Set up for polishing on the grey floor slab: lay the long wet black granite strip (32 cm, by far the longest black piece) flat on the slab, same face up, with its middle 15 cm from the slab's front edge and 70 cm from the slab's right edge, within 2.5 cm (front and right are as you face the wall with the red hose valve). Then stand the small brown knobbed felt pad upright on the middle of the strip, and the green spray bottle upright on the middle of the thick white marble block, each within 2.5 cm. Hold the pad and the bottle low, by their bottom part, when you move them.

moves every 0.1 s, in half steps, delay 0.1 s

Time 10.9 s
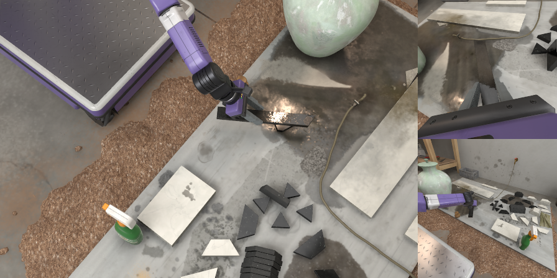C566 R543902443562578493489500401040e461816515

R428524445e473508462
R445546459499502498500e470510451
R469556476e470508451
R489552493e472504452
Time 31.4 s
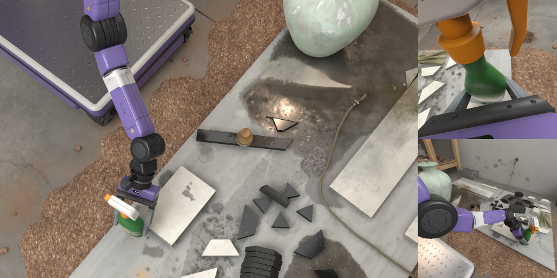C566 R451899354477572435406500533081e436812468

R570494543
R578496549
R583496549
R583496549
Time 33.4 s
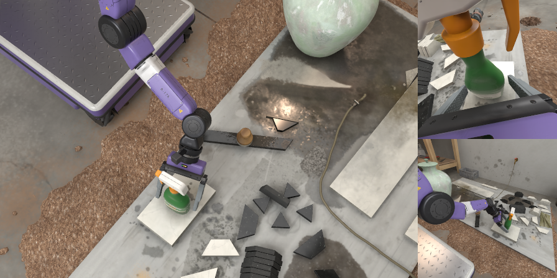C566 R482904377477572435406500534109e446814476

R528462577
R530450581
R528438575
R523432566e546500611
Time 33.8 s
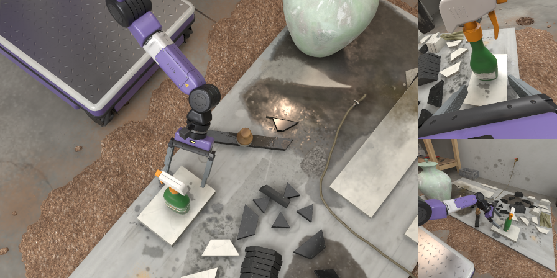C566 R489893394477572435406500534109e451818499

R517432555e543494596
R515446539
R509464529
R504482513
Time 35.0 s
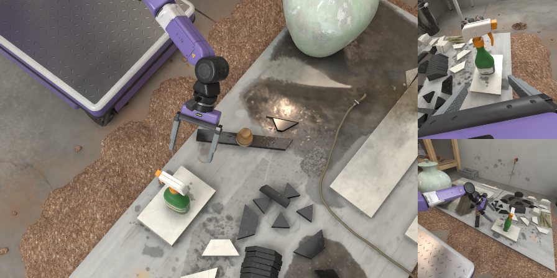C566 R492882404476572435406500534109e458817516

done
